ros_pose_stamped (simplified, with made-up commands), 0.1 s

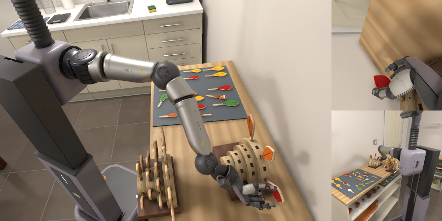R -2 -817 84, 29 -95 12, -28 -20 -94, 31, tips 13 9 105, 12 70 105, 5 37 62, -8 34 55. Base. Camera -377 -756 712, 62 42 -67, 47 -87 -11
pose: {position: {x: -0.0022, y: -0.8173, z: 0.0841}, orientation: {x: 0.205, y: -0.632, z: 0.747, w: 0.015}}
gripper: {position: 0.0314}
thumb: {thumb_x: 0.0127, thumb_y: 0.0093, thumb_z: 0.1046}
index: {index_x: 0.0124, index_y: 0.0699, index_z: 0.1049}
middle: {middle_x: 0.0053, middle_y: 0.0367, middle_z: 0.0619}
ring: {ring_x: -0.0082, ring_y: 0.0338, ring_z: 0.0549}
base: {forward: 0.0000, left: 0.0000, turn_left: 0.000}

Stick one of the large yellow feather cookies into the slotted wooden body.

pose: {position: {x: -0.0038, y: -0.7849, z: 0.0956}, orientation: {x: 0.219, y: -0.636, z: 0.740, w: 0.013}}
gripper: {position: 0.0322}
thumb: {thumb_x: 0.0127, thumb_y: 0.0091, thumb_z: 0.1046}
index: {index_x: 0.0123, index_y: 0.0700, index_z: 0.1049}
middle: {middle_x: 0.0053, middle_y: 0.0367, middle_z: 0.0621}
ring: {ring_x: -0.0082, ring_y: 0.0339, ring_z: 0.0550}
base: {forward: -0.0002, left: 0.0000, turn_left: 0.000}
